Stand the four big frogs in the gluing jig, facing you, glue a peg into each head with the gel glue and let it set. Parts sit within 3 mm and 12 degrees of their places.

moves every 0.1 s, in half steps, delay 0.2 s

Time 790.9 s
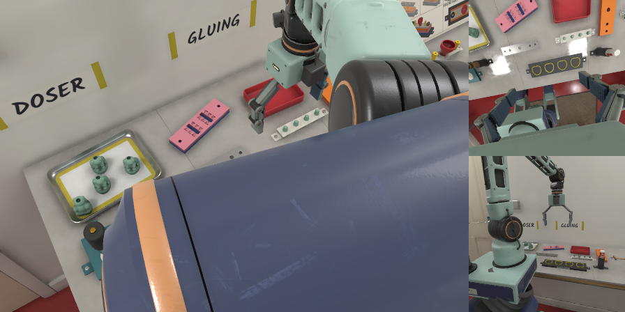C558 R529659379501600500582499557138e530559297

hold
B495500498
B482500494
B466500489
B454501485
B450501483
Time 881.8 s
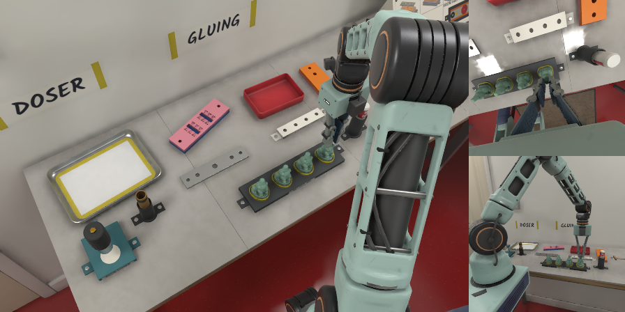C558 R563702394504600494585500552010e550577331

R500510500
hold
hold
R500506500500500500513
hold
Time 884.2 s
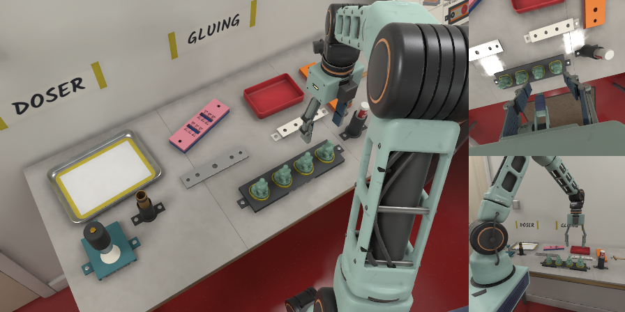C558 R554687391505600494585499552080e546571321

hold
hold
hold
hold
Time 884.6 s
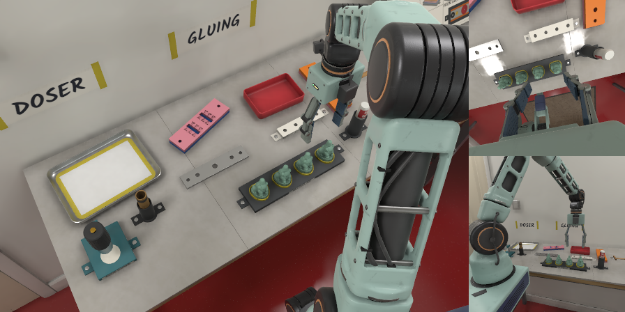C558 R554687391504600494585499552080e546571321

hold
hold
hold
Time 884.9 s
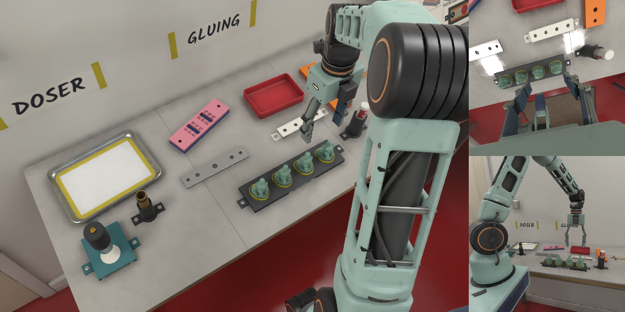C558 R554687391504600494585499552080e546571321

hold
hold
hold
hold
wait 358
done
